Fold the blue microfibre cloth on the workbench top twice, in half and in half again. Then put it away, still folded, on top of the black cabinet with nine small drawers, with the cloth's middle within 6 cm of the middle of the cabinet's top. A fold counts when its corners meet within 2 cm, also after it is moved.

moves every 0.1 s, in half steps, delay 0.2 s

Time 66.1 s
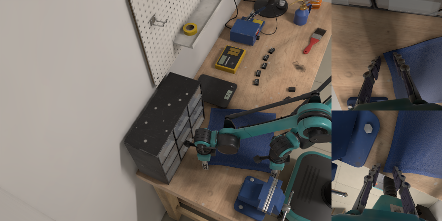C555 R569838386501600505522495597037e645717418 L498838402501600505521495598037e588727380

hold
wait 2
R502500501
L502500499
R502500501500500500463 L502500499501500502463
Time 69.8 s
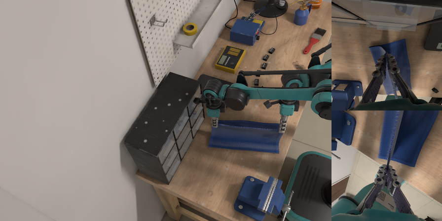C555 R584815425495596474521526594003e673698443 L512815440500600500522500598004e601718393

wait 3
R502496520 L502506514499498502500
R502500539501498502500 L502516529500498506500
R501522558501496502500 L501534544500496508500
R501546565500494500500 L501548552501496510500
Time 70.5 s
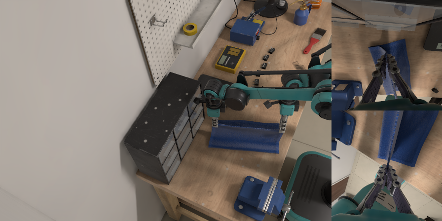C555 R584815425495596474521526594003e673698443 L512815440500600500522500598004e601719394

R501564565 L501560552502496512500
R502572560502496499500 L501564552504496511500
R502572556502496499500 L503562545503496510500
R502568547502496501500 L504558541502496508500
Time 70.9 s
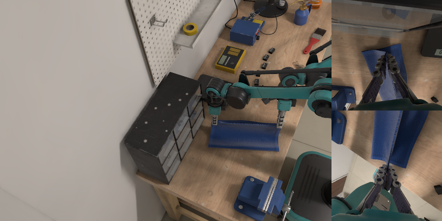C555 R584821435495596474518527595003e668699445 L512823448495600500519501598004e600722398

R502554541 L502546535
R502540533 L501534529
L501518518
R503508510
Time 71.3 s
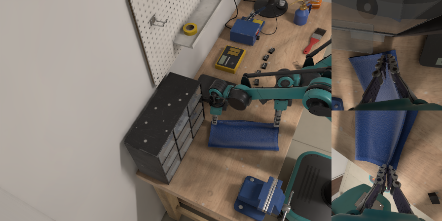C555 R584833444495596474516526595003e659704449 L512833455490600501517500598004e598726402

hold
hold
hold
hold
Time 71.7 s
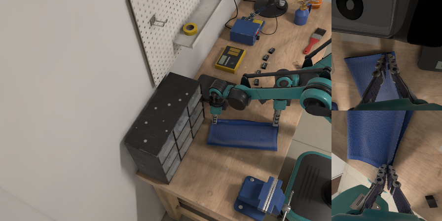C555 R584836446495597475516526595003e657705450 L512835457490599501517500599004e598728404

hold
hold
hold
hold
R501498498500500500523 L502496499500500500522
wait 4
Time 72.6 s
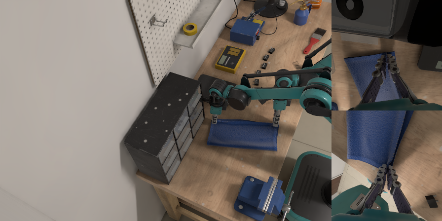C555 R584836446495597475516526595003e657705450 L512835457490599502517500599004e598728404

hold
R502494501 L504488499
R501490502 L508472498
R503486503501494502500 L519456492499506502500
R503482503503484503500 L531444484499516502500
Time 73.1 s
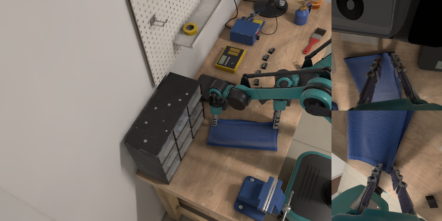C555 R584836446495597475516526595026e657705450 L512835457490600501517500599026e598728404

R503480503507472504520 L545442476496528501520
R502478501510462505500 L557446468496540501500
R502478501511456507500 L567454460494546502500
R503478503511454507500 L573462457494548502500
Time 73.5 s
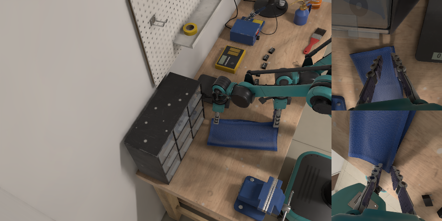C555 R584834447496597476509524597028e658704450 L516828455489599501524501597026e602722401

R503476503511454507500 L576468454494548502500
R503476503511454507500 L578474453494548502500
R502476501511452509500 L578480453494550502500
R502476501511452509500 L580482453494550502500
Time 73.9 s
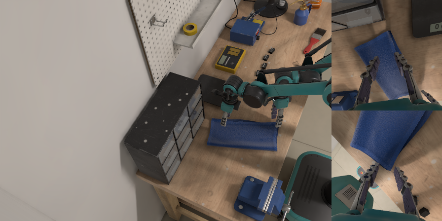C555 R584830447498598481484518597046e661703448 L527821448488599501549504587046e612712395

R502476501513454509500 L580486453494548502500
R502476501512454507500 L579486451494548500500
R502476499512454507500 L579490451494548500500
R504476499511454507500 L579490451494550500500
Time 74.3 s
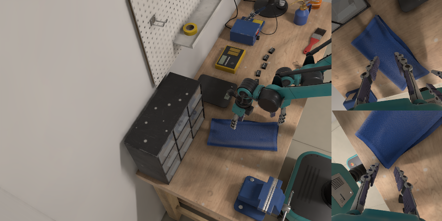C555 R584827447497599487458511590046e664701447 L539819441487599502571508570046e621704389

R504476499511454509500 L580492453494548502500
R504476499511454509500 L580492453492548502500
R506476498511452509500 L580494453492548502500
R505478496511452507500 L579494451494550502500
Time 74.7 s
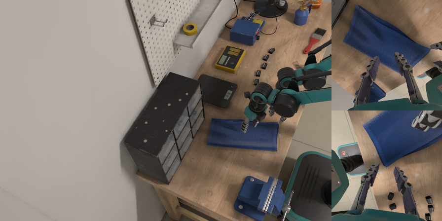C555 R584823447496600492436503576046e668700445 L552818432487599502587510548046e631699382

R505478494511454507500 L579496451494550502500
R506478492511454507500 L579496451494548502500
R507480489511454507500 L578498453494548502500
R509482489511456507500 L574498454494546500500
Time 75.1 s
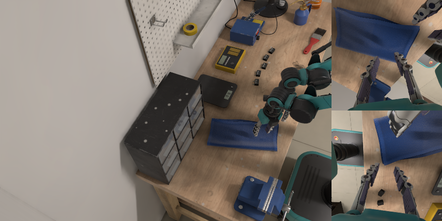C555 R585820447493600497417496556046e672698444 L564817424486599503597513522046e641695375

R507490489511458507500 L565500461494544500500
R506496492511462507500 L555502466494540500500
R505502496508470506500 L541502477496532501500
R504502499506480505500 L523502487498520501500
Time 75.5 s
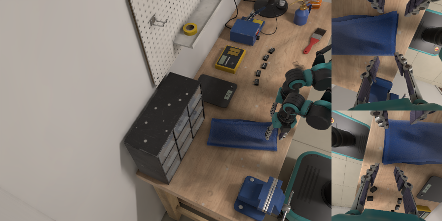C555 R586817445490599501406490533046e676697443 L576817417486599503599514495046e651694369

hold
L504498499
R502496499500500500500
R502496499
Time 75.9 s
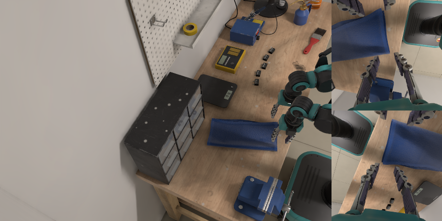C555 R586818445487599503403486520046e677696443 L581818414486599504597514481046e655694366

R502502499 L502502499
R502530501498502501500 L496528501498502501500
R502562501498506501500 L489560504498504501500
R501586502498508501500 L487586506498506501500
